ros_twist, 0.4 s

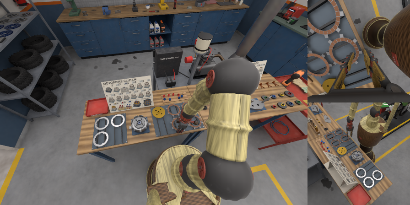R 328 -97 48, 0 0 -100, -92 39 0, 36. Base. Camera 44 176 926, 55 -11 -83, -20 -98 0

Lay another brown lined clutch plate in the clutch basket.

twist: {linear: {x: 0.001, y: 0.002, z: -0.055}, angular: {x: 0.00, y: 0.00, z: 0.00}}
gripper: {position: 0.036}
cmd_vel: {linear: {x: 0.000, y: 0.000}, angular: {z: 0.000}}
